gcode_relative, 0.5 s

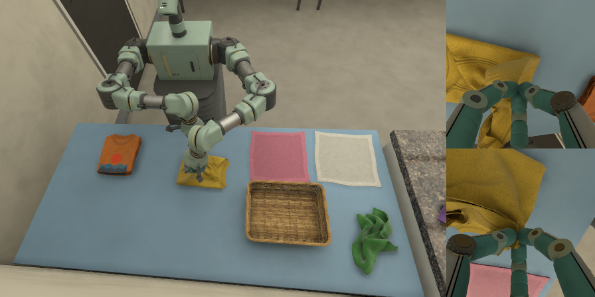R 442 100 967, 0 1 -100, -97 26 0, 3, tips 0 -14 145, 6 0 147, -8 2 146. L 583 100 970, 4 -30 -95, 70 -67 24, 0, tips 0 6 148, 8 -6 148, -2 -3 143. Base. Camera 968 315 1835, -49 -10 -87, -8 99 -7

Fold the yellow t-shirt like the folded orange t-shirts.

T1 G91 G1 X2.9 Y63.2 Z-57.9 A1.4 B-0.8 C0.0 S41.0
T2 G91 G1 X5.3 Y64.0 Z-57.0 A-2.9 B0.8 C0.1 S47.9
